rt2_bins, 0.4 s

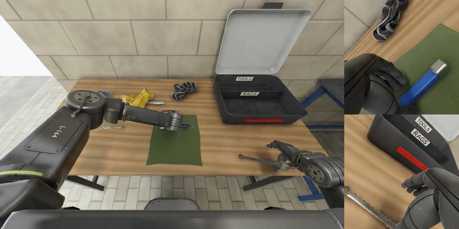R 306 -405 102, 0 0 -100, 97 -24 0, 81, tips 13 -10 103, 18 89 104, 3 90 105, -11 90 102, -24 88 86. L 511 -22 22, 0 0 -100, -100 1 0, 37, tips 12 -15 104, 17 -64 105, 3 -64 105, -10 -64 102, -23 -66 92. Base. Head 0 52. Camera 128 -2 611, 61 0 -79, 0 -100 0

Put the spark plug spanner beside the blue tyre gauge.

0 128 128 128 128 128 128 0 128 128 128 128 128 128 128 128 128 128 128 128 128 128 128 144 144 160 128 121 130 119 128 130 128 128 126 128 128 126 128 128 125 128 128 125 128 128 128 128 128 128
